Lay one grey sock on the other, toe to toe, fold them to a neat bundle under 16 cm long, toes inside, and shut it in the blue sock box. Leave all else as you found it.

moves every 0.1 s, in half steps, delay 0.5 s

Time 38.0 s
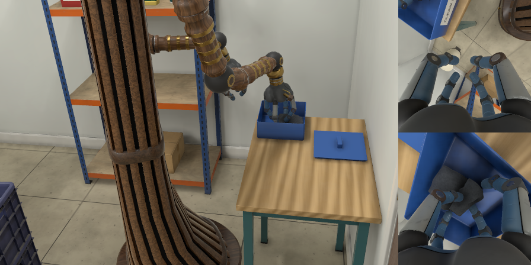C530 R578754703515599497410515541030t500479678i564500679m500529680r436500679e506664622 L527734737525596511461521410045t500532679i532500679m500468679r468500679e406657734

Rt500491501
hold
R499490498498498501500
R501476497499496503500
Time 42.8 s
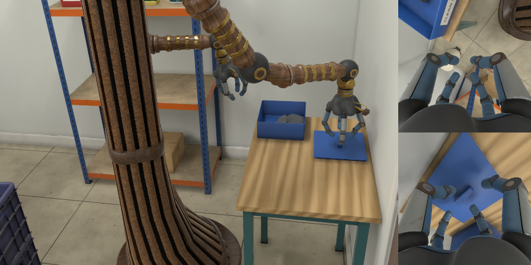C530 R631750655500600500403500523053t500459679i563500679m500531679r437500679e536654617 L527734737525596511461521410045t500532679i532500679m500468679r468500679e406657734

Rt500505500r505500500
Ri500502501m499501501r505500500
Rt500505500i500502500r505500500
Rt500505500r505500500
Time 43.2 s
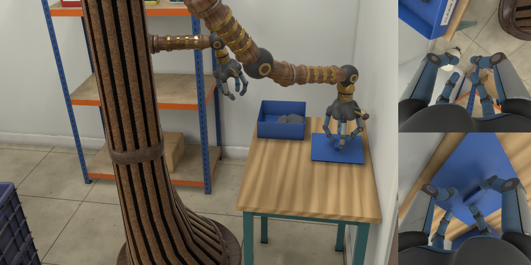C530 R631755656499600499403500523043t500466679i561499679m501528679r443500679e540651618 L527734737525596511461521410045t500532679i532500679m500468679r468500679e406657734

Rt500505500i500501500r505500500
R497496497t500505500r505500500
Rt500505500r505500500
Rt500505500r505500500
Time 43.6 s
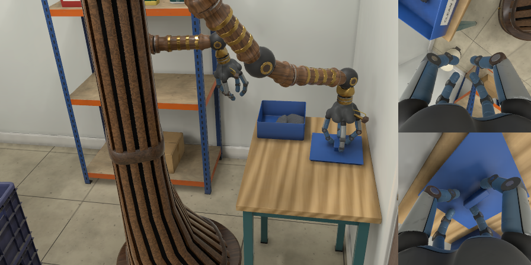C530 R631758656499600499403499522041t500471679i563498679m500531680r448500679e541650619 L528734737525596511461521410045t500532679i532500679m500468679r468500679e406657734

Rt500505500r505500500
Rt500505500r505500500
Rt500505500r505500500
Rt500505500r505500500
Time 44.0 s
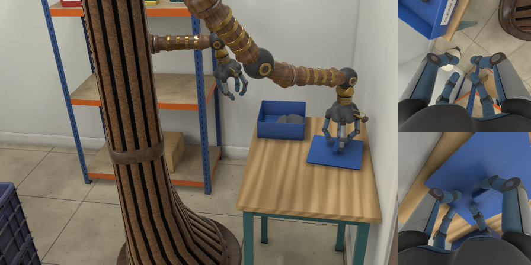C530 R631758656500600500403500523033t500477679i563500679m500529679r454500679e540651618 L527734737525596511461521410045t500532679i532500679m500468679r468500679e405657735

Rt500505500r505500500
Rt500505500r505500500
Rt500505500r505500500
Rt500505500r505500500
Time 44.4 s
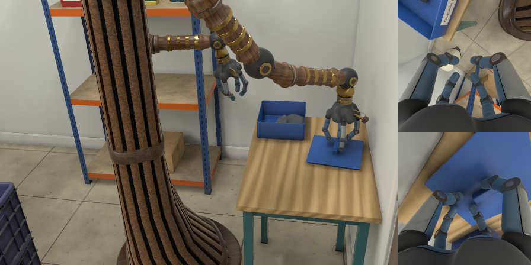C530 R631758656500600500403500523027t500483679i563500679m500529679r460500679e541651618 L527734737525596511461521410045t500532679i532500679m500468679r468500679e406657734

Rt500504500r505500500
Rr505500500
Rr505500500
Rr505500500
